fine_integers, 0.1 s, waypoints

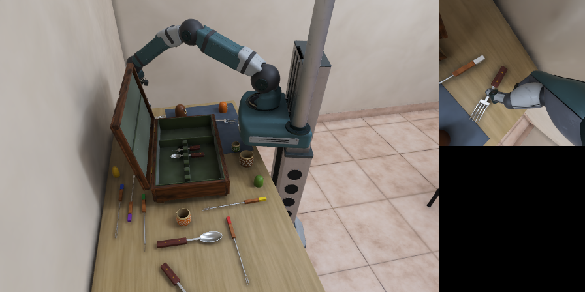R 629 -202 63, -47 -29 -83, 76 34 -55, 0, tips 64 35 115, 20 43 118, 5 40 64. Base. Camera 163 1047 842, 6 -78 -63, -100 -7 0
62931,-20201,6333,-14926,-23491,7558,0,6439,3488,11501,2036,4312,11773,540,4037,6356,0,0,0

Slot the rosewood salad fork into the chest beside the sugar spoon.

63818,-18644,4474,-14918,-23525,7607,0,6488,3439,11503,2011,4290,11767,542,4044,6336,2,0,2
